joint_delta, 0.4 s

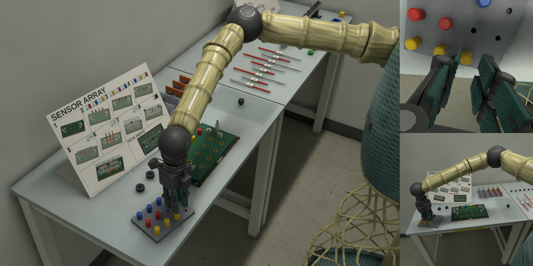R joints 97 4 71 83 100 72 -68, 732 219 88, 0 1 -100, -58 -82 -1, 24. Torso joints 710. Camera 548 1049 1058, 11 -76 -64, -99 -15 1

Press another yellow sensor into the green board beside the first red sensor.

R492498495497493492501500
